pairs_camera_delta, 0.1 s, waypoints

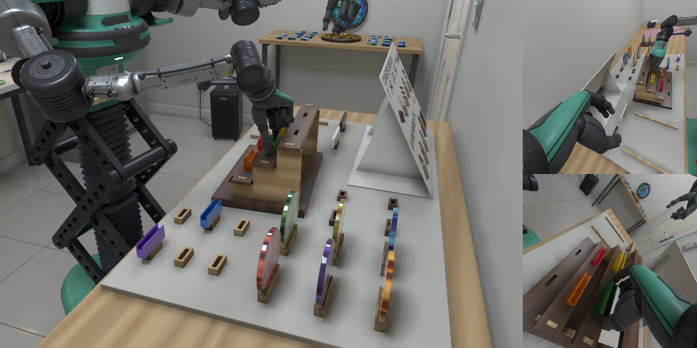R 25 -70 927, 20 89 40, 26 -44 86, 44, tips 15 7 124, 15 86 125, 6 45 63, -10 42 56, -22 42 51. L 204 -426 1231, -35 90 27, -45 -41 79, 40, tips 15 -19 125, 23 -74 125, 6 -74 125, -10 -40 66, -22 -39 59. Base. Camera 501, 1 -89 -46

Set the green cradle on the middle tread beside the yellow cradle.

R: position x=+0 y=+1 z=+1 rotation rx=+0.1 ry=+0.1 rz=-0.2 grip=-14 thumb thumb_x=+1 thumb_y=+0 thumb_z=+0 index index_x=+0 index_y=+0 index_z=+1 middle middle_x=+0 middle_y=+0 middle_z=+0 ring ring_x=+0 ring_y=-1 ring_z=+1 little little_x=+0 little_y=+0 little_z=+0 | L: position x=+0 y=+0 z=-1 rotation rx=+0.0 ry=+0.2 rz=+0.0 grip=+1 thumb thumb_x=+0 thumb_y=+0 thumb_z=+0 ring ring_x=+0 ring_y=+0 ring_z=+0 little little_x=+0 little_y=+0 little_z=+0 | base forward=+0 left=+0 turn_left=+0.0
